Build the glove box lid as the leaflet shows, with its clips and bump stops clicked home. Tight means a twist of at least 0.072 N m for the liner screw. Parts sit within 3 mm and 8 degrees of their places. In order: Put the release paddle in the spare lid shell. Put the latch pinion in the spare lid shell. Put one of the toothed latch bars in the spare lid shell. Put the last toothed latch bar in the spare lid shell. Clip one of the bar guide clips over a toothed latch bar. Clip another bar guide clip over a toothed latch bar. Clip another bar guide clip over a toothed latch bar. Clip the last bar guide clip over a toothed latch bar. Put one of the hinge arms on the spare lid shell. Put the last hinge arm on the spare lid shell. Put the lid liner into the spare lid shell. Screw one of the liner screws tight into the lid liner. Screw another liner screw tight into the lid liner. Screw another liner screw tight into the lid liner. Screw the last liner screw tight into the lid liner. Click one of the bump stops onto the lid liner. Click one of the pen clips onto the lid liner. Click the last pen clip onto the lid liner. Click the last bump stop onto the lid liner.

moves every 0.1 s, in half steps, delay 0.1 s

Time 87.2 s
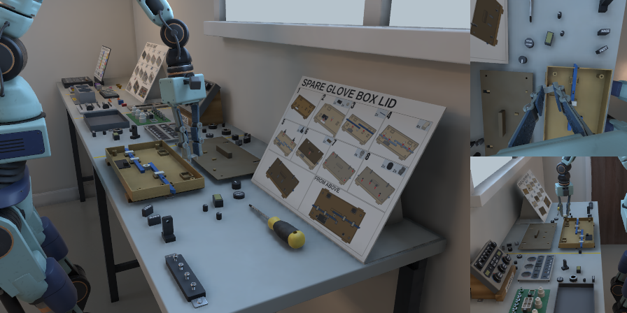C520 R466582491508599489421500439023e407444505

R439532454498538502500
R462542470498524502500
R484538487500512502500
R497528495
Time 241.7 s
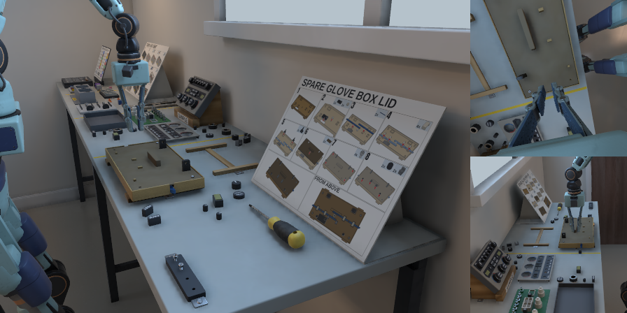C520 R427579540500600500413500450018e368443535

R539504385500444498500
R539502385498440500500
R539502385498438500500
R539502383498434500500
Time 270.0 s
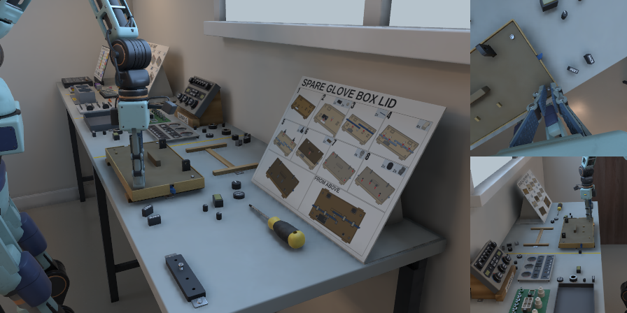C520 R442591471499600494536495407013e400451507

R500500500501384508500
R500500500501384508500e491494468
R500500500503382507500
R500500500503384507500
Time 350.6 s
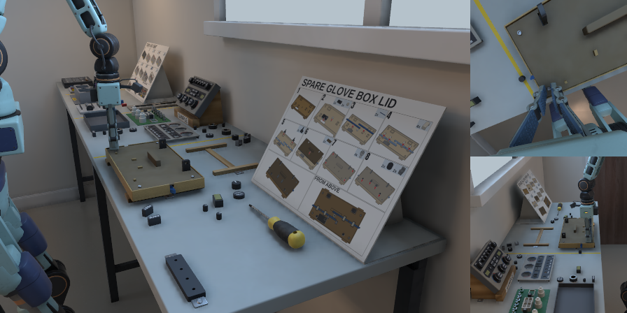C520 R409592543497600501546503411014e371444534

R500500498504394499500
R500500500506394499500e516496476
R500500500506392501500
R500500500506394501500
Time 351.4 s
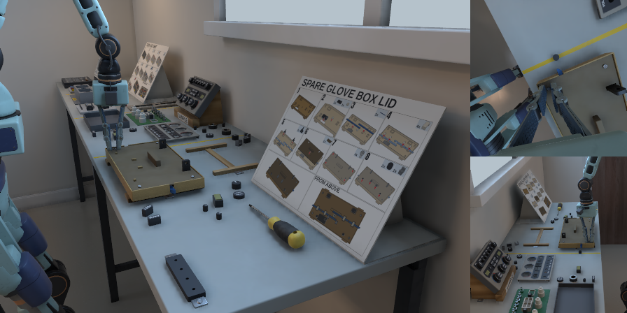C520 R409592542494600502590504543013e379443524

R500500500502484500500
hold
hold
R500502500500502500494
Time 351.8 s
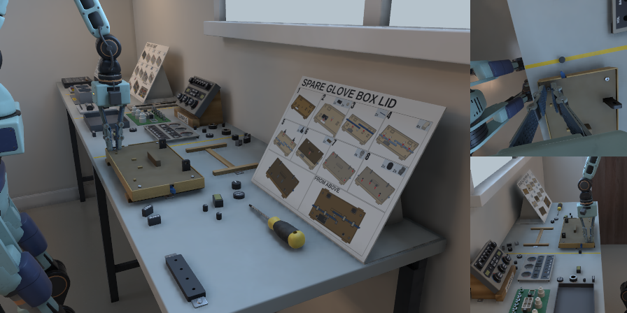C520 R409592542494600503587504550014e379443523

hold
hold
hold
R500500500500506500500
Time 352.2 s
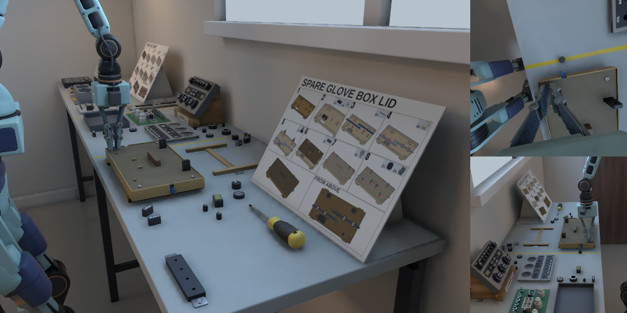C520 R409592542494600503587504549008e379443523

R500500500498534500497
R500500500496566501500
R500502500493588503500
R500502500493598503500e485504528
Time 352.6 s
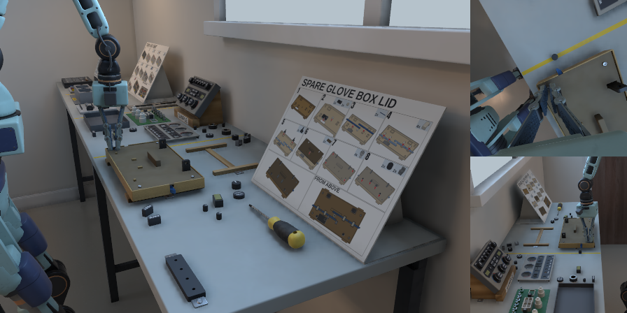C520 R409592542494600503600506508008e378443526

R500502500493604503500
R500502500493606503500
R500502500493604503500
R500502500493606503500
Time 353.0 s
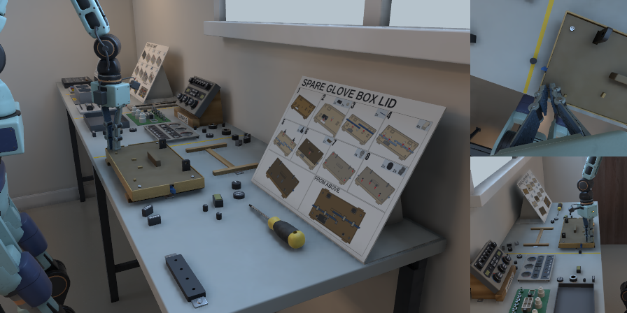C520 R409592542494600503575506434008e374444531

R500502500493602503500e483508532
R500502500493604503500
R500502500493604503500
R500502500493604503500
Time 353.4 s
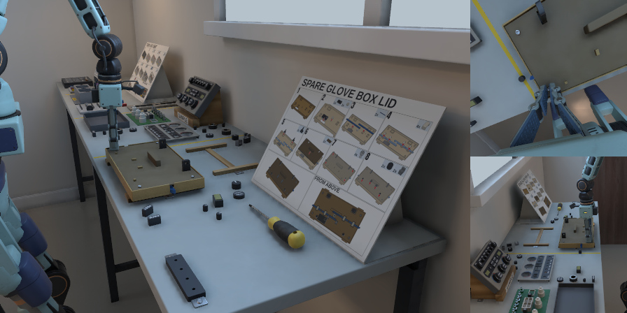C520 R409592542494600503507503400008e370445537

R500502500493604503500e482512536
R500502500493604503500
R500502500493604503500
R500502500493604503500
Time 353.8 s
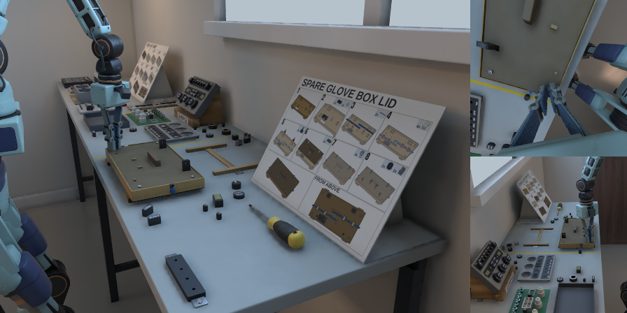C520 R409592542494600502434498425008e367447544

R500502502495596503500e480516535
R500502502495580503505
R500500500496550501500
R500498500498514500500
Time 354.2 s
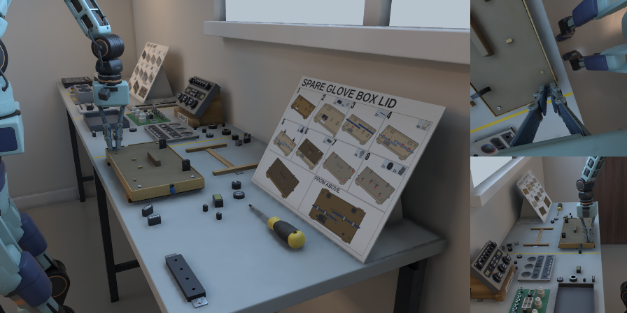C520 R409592543494600503404495474013e363450550

R500500500499486496500
R498498500499472494500
R498498500499466494500
R500500500497468493500
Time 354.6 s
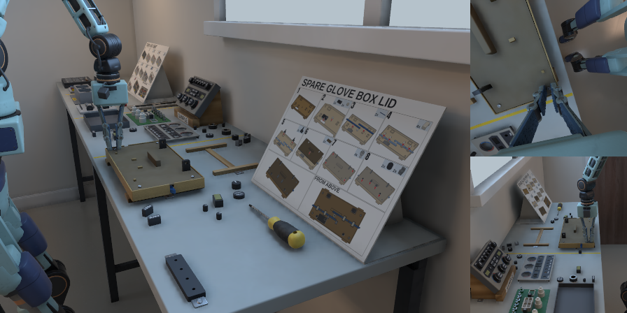C520 R409592542497600501409498458013e361449548

R500504500497480495500
R500506502
R500506500
hold
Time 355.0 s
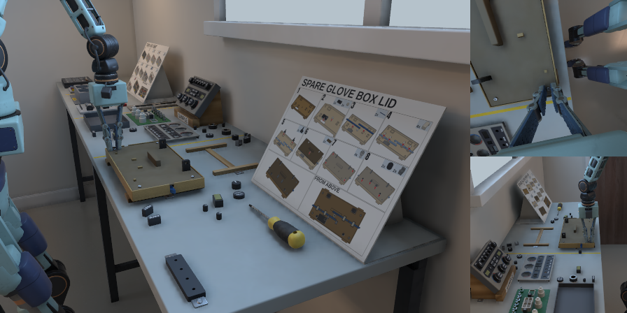C520 R408592543500600500413499450013e361448548

hold
R500502500
R500500500
hold
hold
R500500500500500500487
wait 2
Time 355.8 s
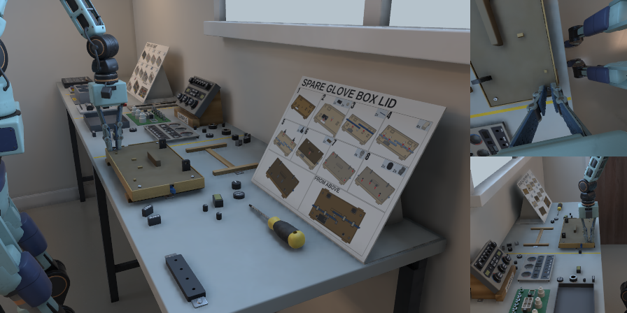C520 R408592543500600500413499450010e361448548

hold
hold
hold
hold
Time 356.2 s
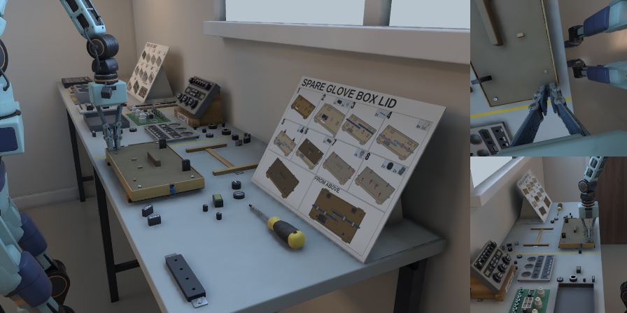C520 R408592543500600500413499450008e361448548

R500500500500508500500
R500500500500516500500
R500500500500518500500
R500500500500518500500
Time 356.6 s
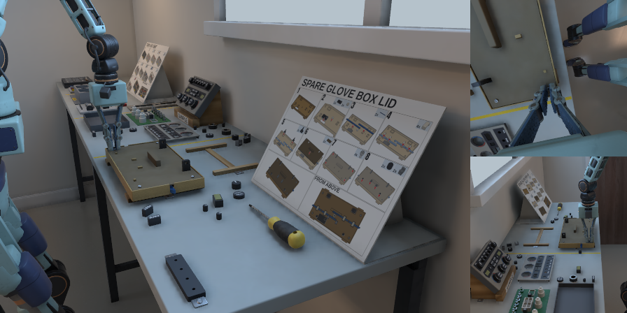C520 R408592542499600500410499457008e360449549

R500500500500514500500
R500500500500508500500
R500500500500506500500
R500500500500506500500
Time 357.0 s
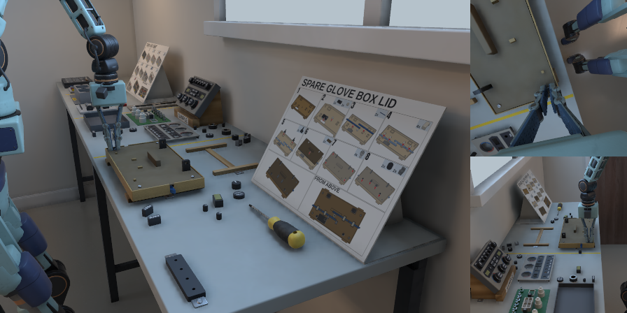C520 R408592543499600500406499465008e360449549

R500500500500506500500
R500500500500508500500
R500500500500512500500
R500500500500516498500
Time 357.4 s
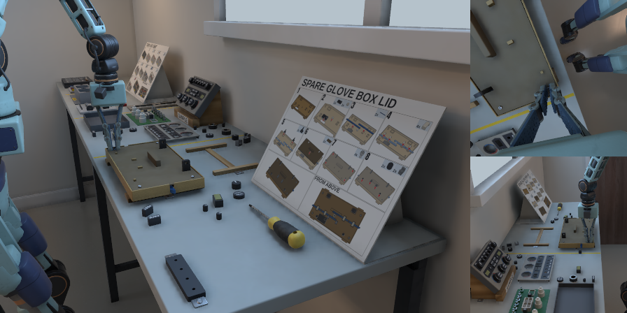C520 R408592543499600500404499470008e360449550

R500500500500518498500
R500500500500516500500
R502500500500512502500
R500500500500500500500
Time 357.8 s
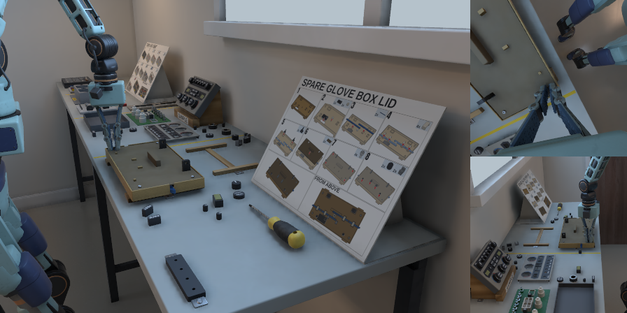C520 R408592543500600500402500482008e359450551

hold
hold
hold
hold
R500500500500506500500
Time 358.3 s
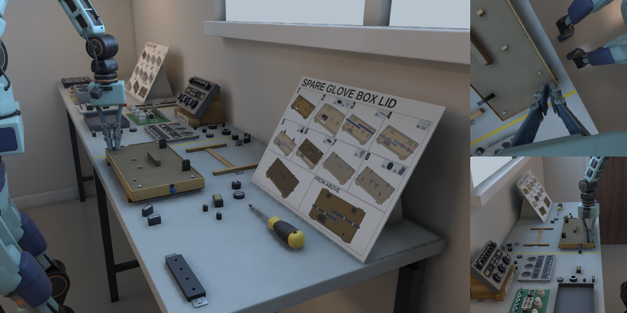C520 R408592543500600500402500481008e359450550

R500500500500512500500
R500500500500516500500
R500500500500518500500
R500500500500516500500
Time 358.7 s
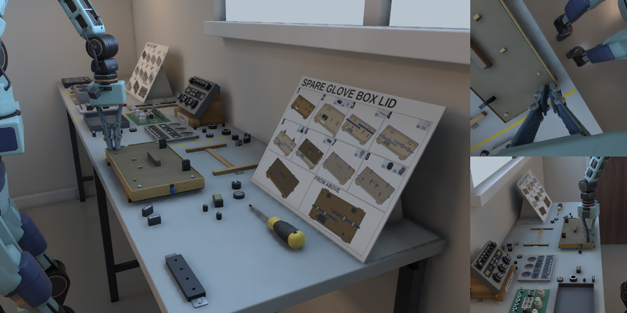C520 R408592543500600500401500490008e358450551

R500500500500514500500
R500500500500512500500
R500500500500508500500
hold
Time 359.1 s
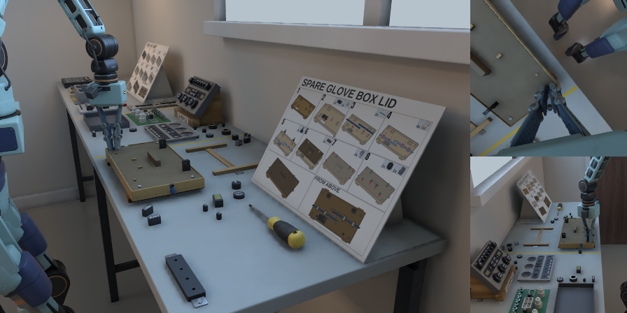C520 R408592543500600500400500499008e358451552

R500500500500502500510
R500500500500502500506
R500500500500500500500
hold
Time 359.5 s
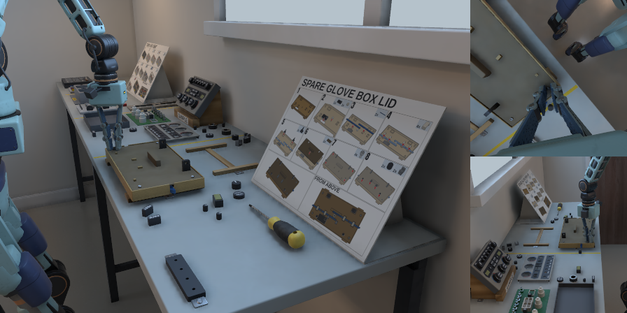C520 R409592543500600500400500500013e358451552

hold
hold
R498492500
R498484500
R500470502500494500500
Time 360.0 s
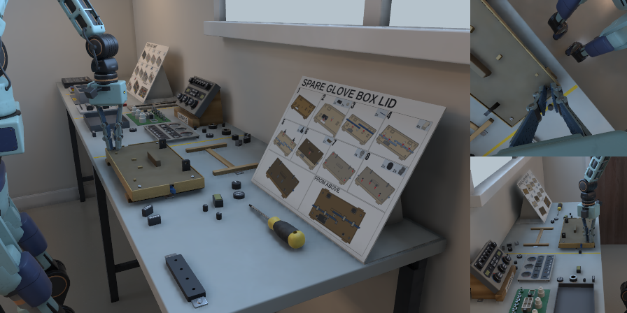C520 R408591543500600500400500500013e356450551

R502458511500488500500
R506458535500474500500
R510470562500460500515
R512496575498454500500
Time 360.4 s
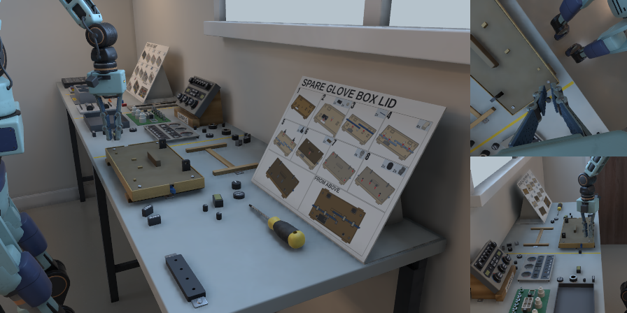C520 R409583548500600500401500485014e351447547

R511522569500456500500
R509540546500466500500
R505544519502480500500e524526530
R501534506e519518519
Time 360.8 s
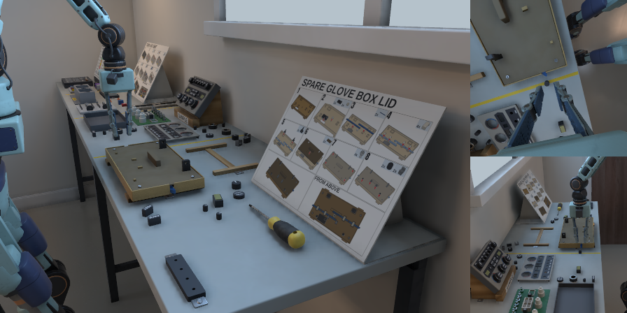C520 R411588560500600499409499458029e354452555

R500522500
R500510498
R498502500500500500500
hold
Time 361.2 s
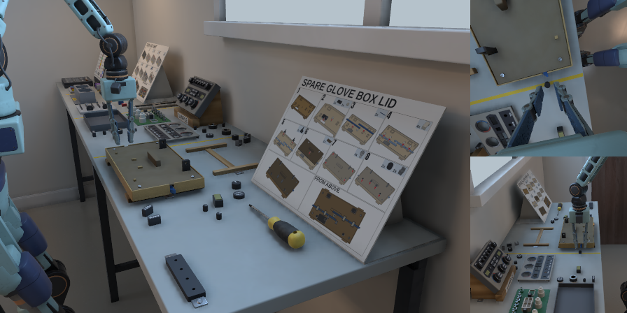C520 R412592560500600500410500456028e356454556

hold
hold
R502504500
R502508500
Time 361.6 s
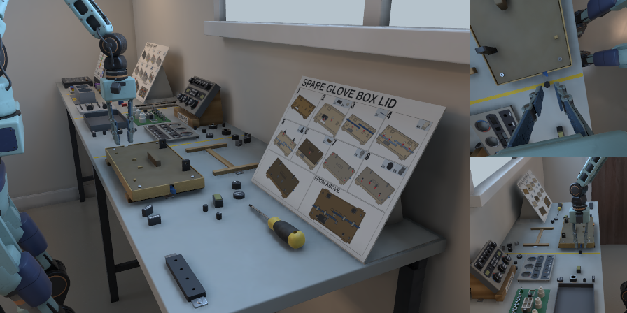C520 R411592560500600500410500456028e356454557

R504516501
R506522501
R504524501
R502522500
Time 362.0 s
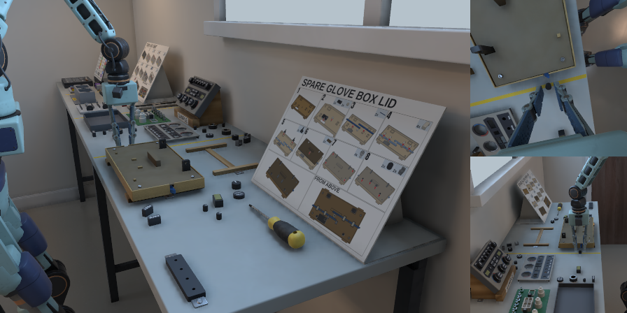C520 R412597561500600500410500456028e359456559

R500518500
R500510500
R500504500
hold
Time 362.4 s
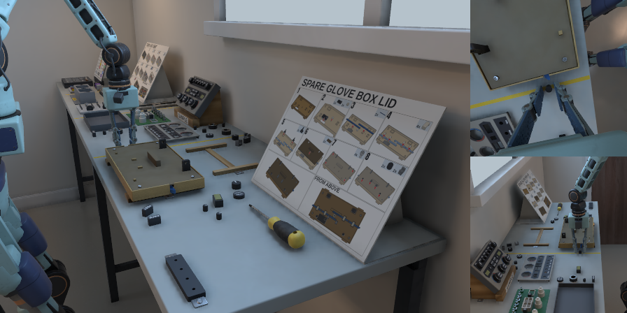C520 R412599561500600500410500456029e361458560

R500500500
hold
R500500500500500498472
hold
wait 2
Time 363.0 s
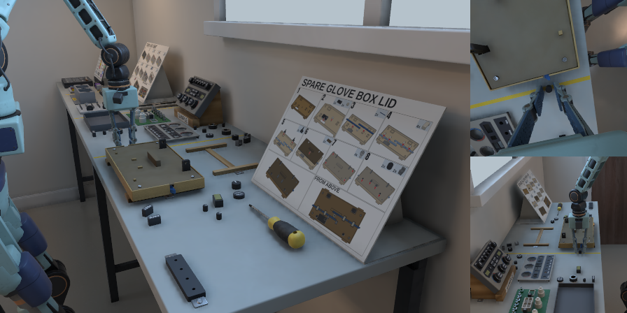C520 R412599561501600500410501456017e361458560

hold
hold
hold
hold
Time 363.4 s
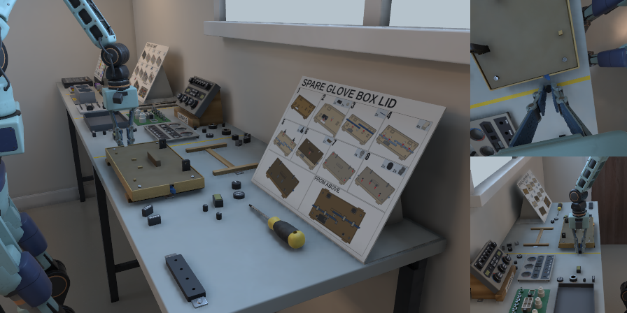C520 R412599561501600500410501456014e361458560

R500490500
R500478500
R498458498
R500442488
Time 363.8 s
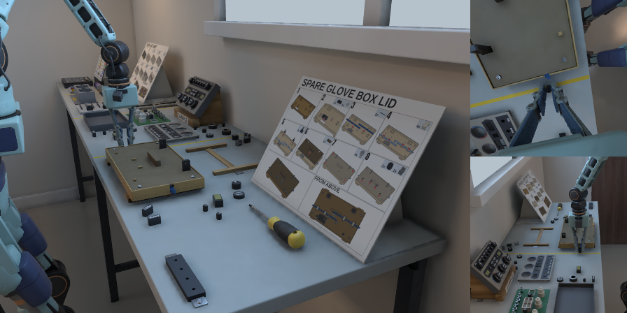C520 R412596561501600500410501456014e358455557

R500436460
R501440431500500502500
R503462407
R502486397
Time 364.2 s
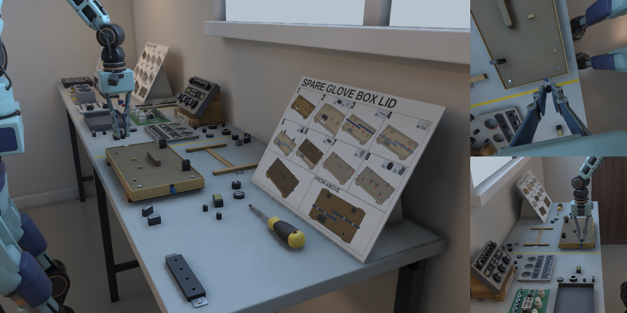C520 R412583550500600501410501456014e355445544

R502502409
R502510434e522498489
R501518466
R502520490
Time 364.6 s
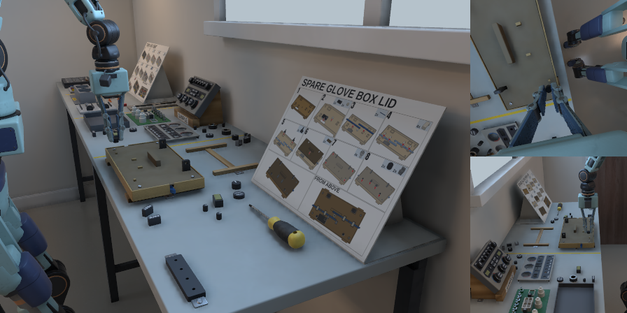C520 R413583533500600501410500456014e361444540

R500514498
hold
R500500500
hold
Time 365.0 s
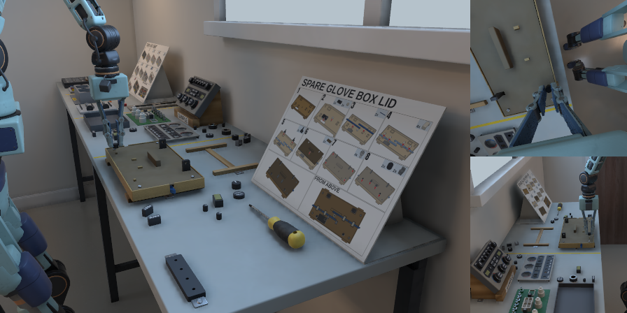C520 R413586532500600500410500456014e362444541

hold
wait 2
R500502500
R500504500
R500508500
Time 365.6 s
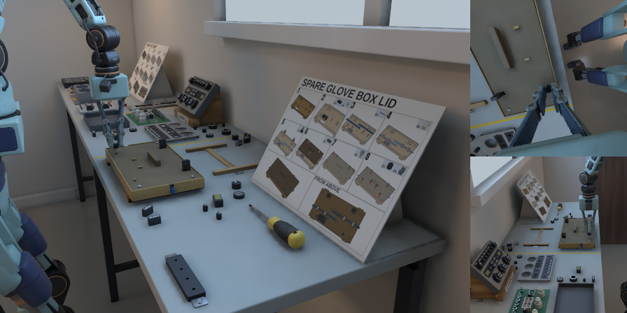C520 R413586532500600500410500456014e362445541

R500512500
R500514500
R500512500
R500510502500498500500
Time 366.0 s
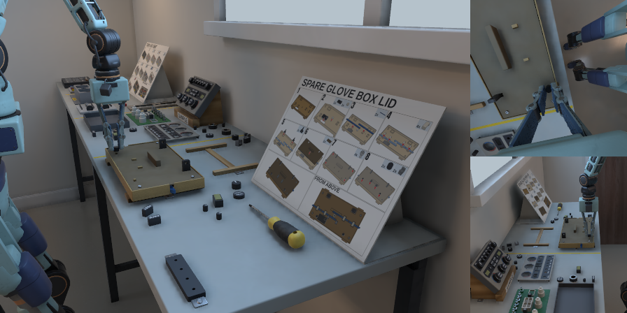C520 R413589532500600500410500456014e365446542

R500508500500494500500
R500506500500486500500
R500506500500476500500
R500502500500462500500
